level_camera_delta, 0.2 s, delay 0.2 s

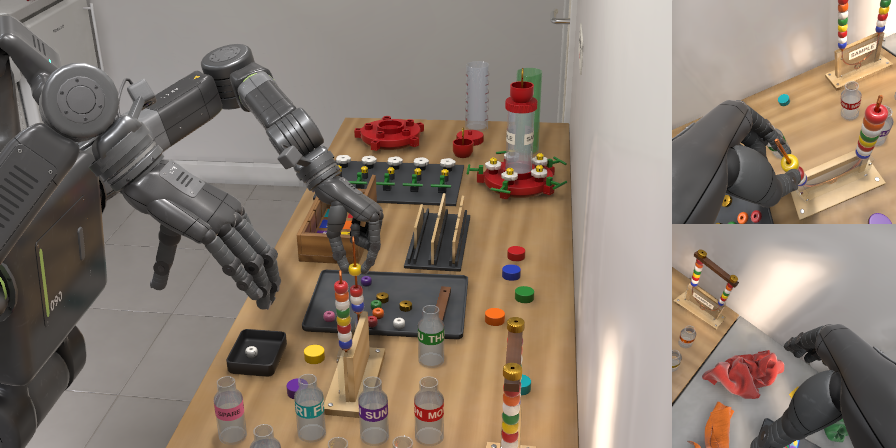R -149 482 824, 0 100 0, 98 0 -20, 96, tips 15 -12 123, 21 106 124, 4 106 125, -13 107 122, -28 104 102. L -8 726 1275, -7 94 -33, -98 0 21, 7, tips 15 -32 124, 16 -62 125, 7 -45 62, -10 -42 56, -22 -41 51. Base. Camera 914, -2 46 89, 100 5 0

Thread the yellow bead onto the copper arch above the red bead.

R500500500 L501524500500500500493t501490497i501510497m500500500r500500500l500500500 B500500500
